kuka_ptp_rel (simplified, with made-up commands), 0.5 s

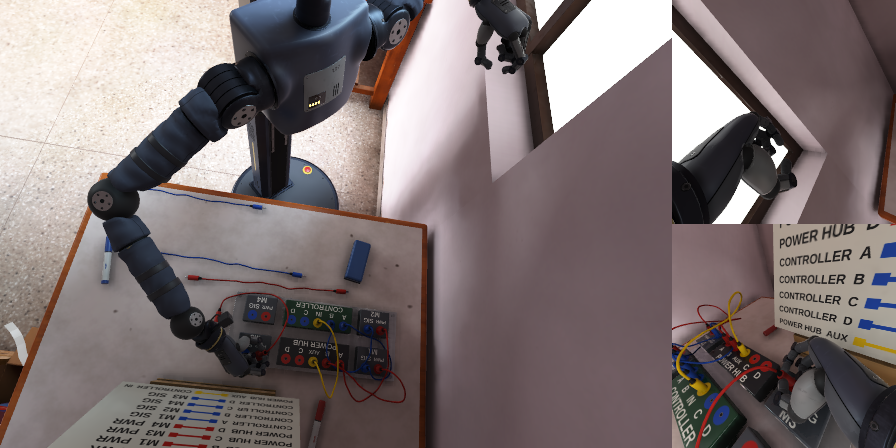R joints -5 69 -13 83 122 -23 0, 526 -462 55, 30 67 -67, 91 -42 -1, 2, tips 17 34 106, 21 57 108, 7 45 62, -10 43 56, -22 42 50. L joints 13 124 44 137 93 -66 72, 386 212 537, 50 0 -87, -87 0 -50, 12, tips 17 -28 106, 17 -66 108, 6 -43 74, -10 -40 66, -21 -39 60. Torso joints 721. Base. Camera 552 -450 1044, -19 34 -92, 62 77 16

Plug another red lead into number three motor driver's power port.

R: PTP_REL {A1 -0.70, A2 -0.19, A3 0.84, A4 -0.23, A5 0.48, A6 -0.34, A7 -0.78}
R: GRIP(0.0)
R: SET_thumb({thumb_x 0.9, thumb_y -3.3, thumb_z 1.5})
R: SET_index({index_x 0.0, index_y 2.8, index_z 1.9})
L: PTP_REL {A1 0.07, A2 0.12, A3 0.12, A4 0.03, A5 0.13, A6 -0.04, A7 0.08}
L: GRIP(12.2)
SET_base({forward 0.0, left 0.0, turn_left 0.05})
